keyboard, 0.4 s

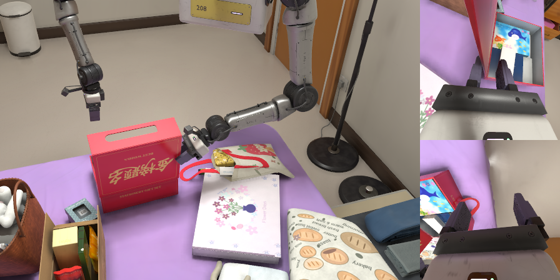R -450 1049 1434, -8 100 -3, -36 0 93, 85. L -83 1034 1152, -79 53 -31, -40 -5 92, 29. Base. Camera 1243, 2 64 77, 100 -3 0

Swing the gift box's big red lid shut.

L> a17 r8 w40 k13 e9 l5 x1
